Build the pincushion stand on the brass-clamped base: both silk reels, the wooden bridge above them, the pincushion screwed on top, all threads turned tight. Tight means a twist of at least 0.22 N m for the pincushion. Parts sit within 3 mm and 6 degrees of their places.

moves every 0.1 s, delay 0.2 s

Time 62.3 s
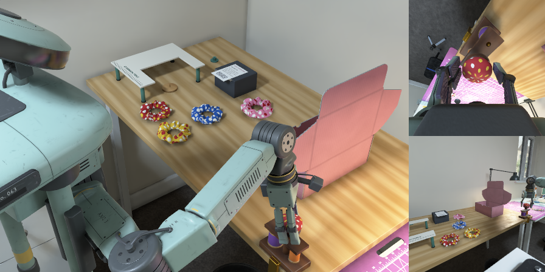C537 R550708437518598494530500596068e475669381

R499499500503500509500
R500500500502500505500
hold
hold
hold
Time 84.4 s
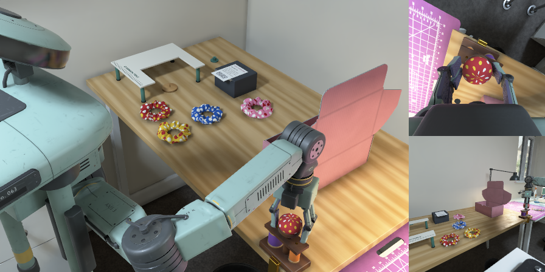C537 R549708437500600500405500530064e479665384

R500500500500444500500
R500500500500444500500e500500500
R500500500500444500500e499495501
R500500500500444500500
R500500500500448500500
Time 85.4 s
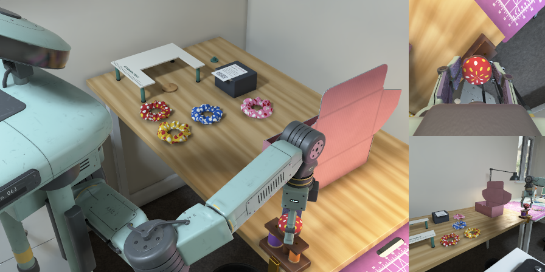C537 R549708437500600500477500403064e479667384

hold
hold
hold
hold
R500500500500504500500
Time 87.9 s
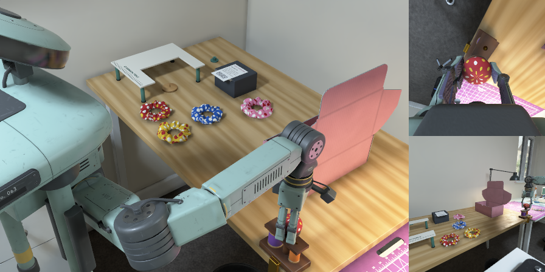C537 R549708437500600500560500580053e475654386

R500500500500556500500e501503499
R500500500500556500500e500501499
R500500500500556500500
R500500500500552500512e500501500
R500500500500532500500e502509498
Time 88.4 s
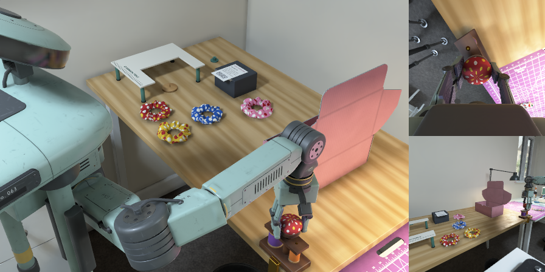C537 R549708437500600500599500488053e475654386

hold
R500500500500502500500
R500500500
hold
hold
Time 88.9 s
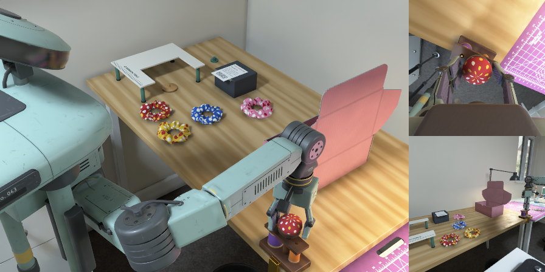C537 R549708437500600500587500451065e476656385

R500500500500478500500
R500500500500457500500
R500500500500449500500
R500500500500448500500
R500500500500447500500
R500501500500447500500
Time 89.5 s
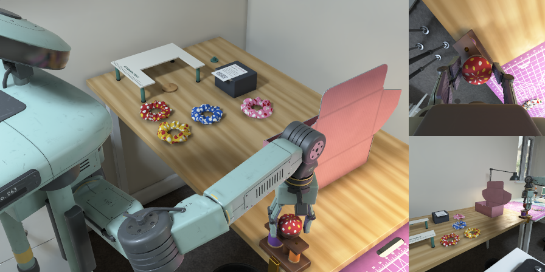C537 R549708437500600500598500518065e477661384

R500500500500448500500
R500500500500449500500e500499500
R500500500500448500500
R500500500500448500500
R500501500500448500500e499498500
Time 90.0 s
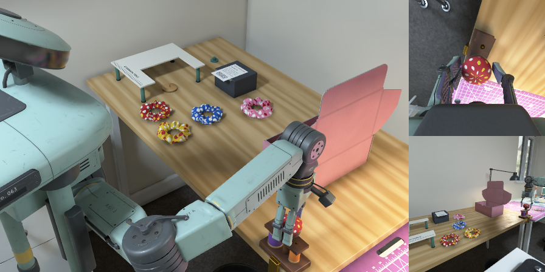C537 R549708437500600500541500591065e478664384

R500500500500449500500e497494500
R500499500500448500500
R500500500500447500500e500500500
R500500500500449500500e498495500
R500500500500449500500
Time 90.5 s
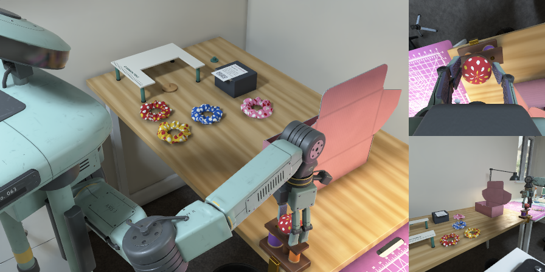C537 R549708437500600500447500585065e478664384

R500500500500448500500e501505499
R500500500500448500500e498496500
R500500500500448500500
R500500500500448500500
R500501500500448500500e501502500
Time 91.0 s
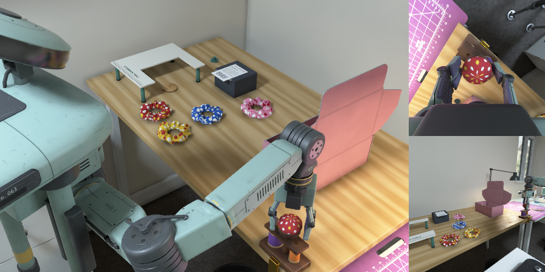C537 R549708437500600500400500505065e478664384

R500500500500449500500e497493500
R500499500500448500500
R500500500500452500500
R500501500500470500500
R500500500
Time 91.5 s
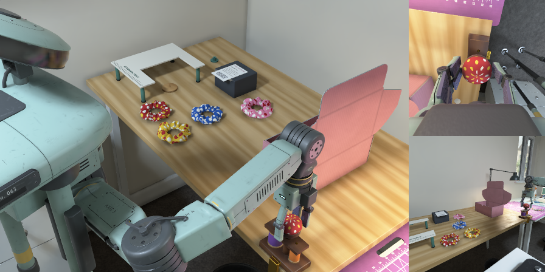C537 R549708437500600500438500422065e479666384

hold
R500500500500500500480
hold
hold
hold
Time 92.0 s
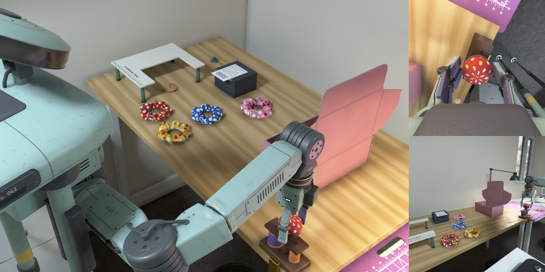C537 R549708437501600500445500416058e479667384

hold
hold
hold
hold
R500500500500504500500
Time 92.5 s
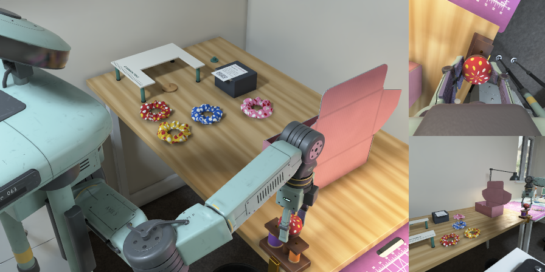C537 R549708437500600500445500416053e479667384

R500500500500522500500
R500500500500543500500
R500500500500553500500
R500500500500554500500
R500500500500553500500
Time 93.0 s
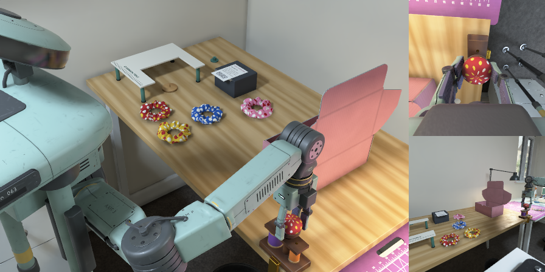C537 R549708437500600500410500455053e478663384

R500500500500554500500
R500500500500555500500
R500500500500554500500e495482504
R500500500500554500500e498491502
R500500500500553500500e500500500
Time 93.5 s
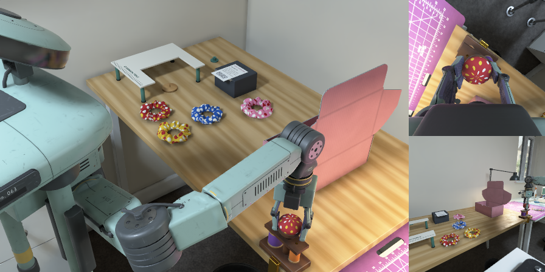C537 R549708437500600500420500560053e476655385

R500500500500554500500e500499501
R500500500500555500500e501503500
R500500500500554500500
R500500500500553500500e500500500
R500500500500553500500e501502499
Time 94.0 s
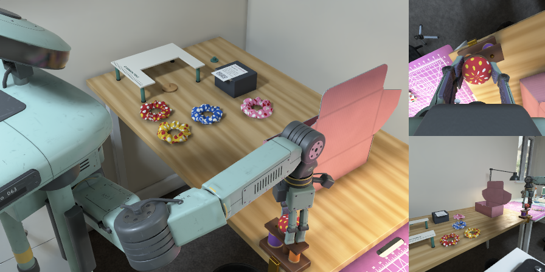C537 R549708437500600500499500600053e475655386

R500500500500552500500
R500500500500544500500e499496501
R500500500500533500500e501506498
R500500500500527500500
R500500500500527500500
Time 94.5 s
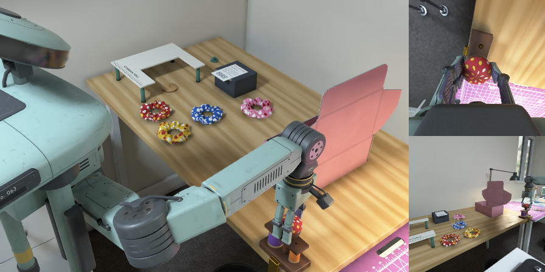C537 R549708437500600500574500567053e476655386

R500500500500527500500
R500500500500527500500e499497501
R500500500500526500500e502508498
R500500500500526500500e503509498
R500500500500527500500
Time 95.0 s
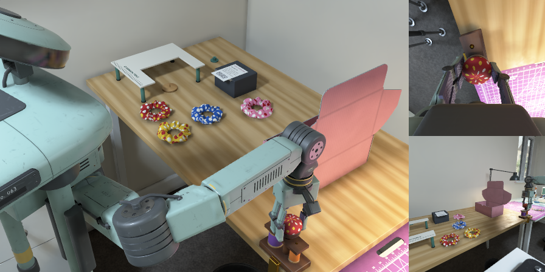C537 R549708437500600500597500524053e475655386

R500500500500527500500
R500500500500527500500e499498500
R500500500500526500500e502508498
R500500500500527500500
R500500500500526500500
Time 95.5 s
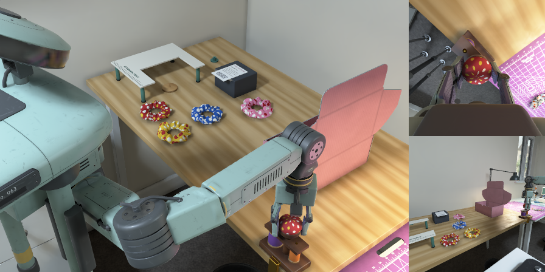C537 R549708437500600500597500475053e476656385

R500500500500518500500
hold
hold
R500500500500502500519
hold
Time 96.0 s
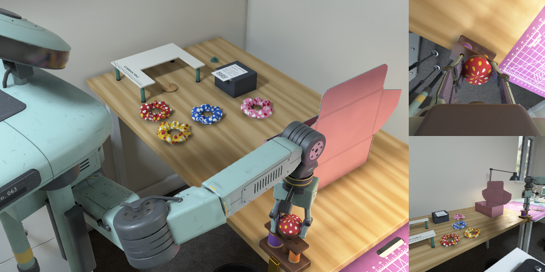C537 R549708437500600500589500454052e475655386

R500500500
hold
hold
hold
R500499500
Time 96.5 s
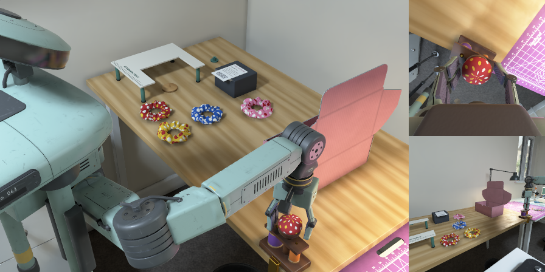C537 R549709437500600500588500452072e475654386

R500496500
R500491500e501501500
R500482500e502502500
R500475500500500499504e501499501
R500470500499500497500e499497501
R500467500499500494510e497498499
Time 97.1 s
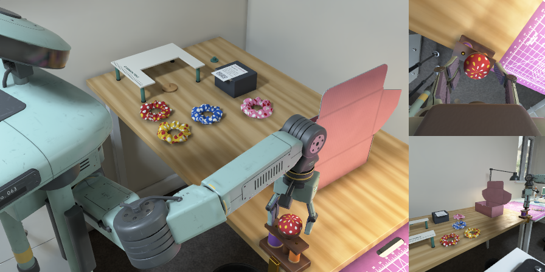C537 R549701437501600500588500452072e476654386

R501466500499501490500e494499496
R502468500498501487509e491499494
R501472500498501486500e491501494
R501477500498501488505e491500494
R501484500499500491500
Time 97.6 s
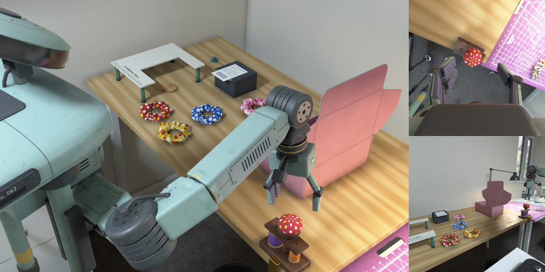C537 R550684437520598497585481452088e472654384

R501490500500500494500
R501495499
R500498500
hold
hold
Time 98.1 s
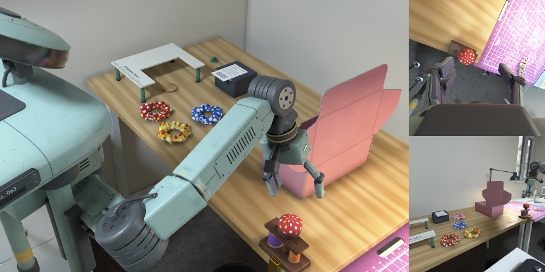C537 R550679437529596496583473451090e470653383

hold
hold
hold
hold
hold
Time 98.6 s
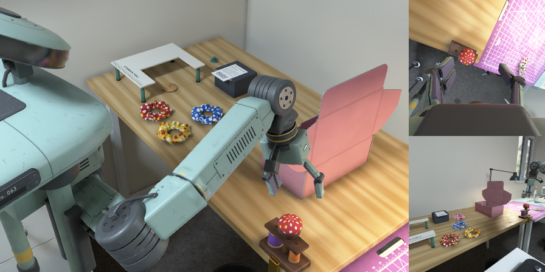C537 R550679437529596496583473451090e470653383

hold
hold
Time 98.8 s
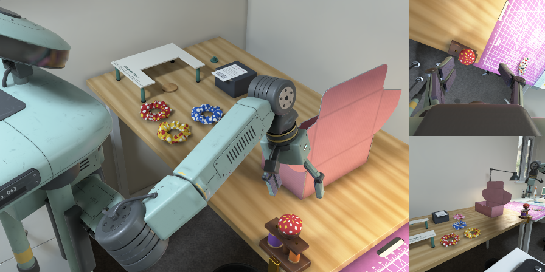C537 R550679437529596496583473451090e470653383

hold
hold
hold
hold
hold
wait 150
done
